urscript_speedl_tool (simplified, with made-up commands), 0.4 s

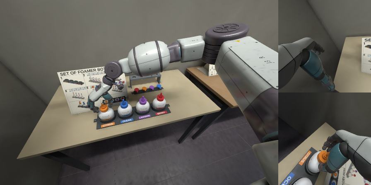R -217 453 347, 0 100 0, -93 0 -38, 55, tips 22 21 153, 34 96 155, 9 97 154. L -563 175 257, 0 100 -1, 84 -1 -54, 119, tips 21 14 152, 30 -130 154, 6 -130 154. Base. Head -14 44. Camera 579, 0 69 72, 100 0 0

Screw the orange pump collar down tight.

right: speedl(in_tool([-0.001, -0.001, 0.000, 0.00, -0.01, -0.05]), a=5)
right: rq_move(163)
right: set_thumb([-0.001, 0.015, 0.000])
right: set_index([0.000, -0.017, 0.000])
right: set_middle([0.000, -0.019, 0.000])
left: speedl(in_tool([0.000, 0.000, 0.000, 0.00, 0.00, 0.00]), a=5)
left: rq_move(0)
left: set_thumb([0.000, 0.000, 0.000])
left: set_index([0.000, 0.000, 0.000])
left: set_middle([0.000, 0.000, 0.000])
set_base([0.000, 0.000, 0.000])
set_head([0.00, 0.00])
